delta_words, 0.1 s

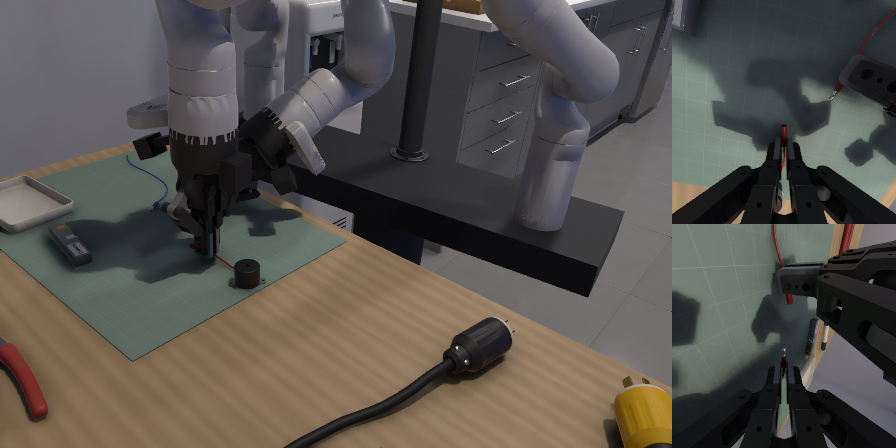R -161 379 723, -72 54 -43, -38 -83 -41, 5. L -131 386 631, -2 100 2, 46 -1 89, 4. Camera 418, 3 49 87, 100 -7 0

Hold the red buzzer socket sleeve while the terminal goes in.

R right 7 down 1 near 12 tipaway 0 close 5 L right 2 up 2 away 1 tipaway 2 cw 8 tipleft 1 close 4
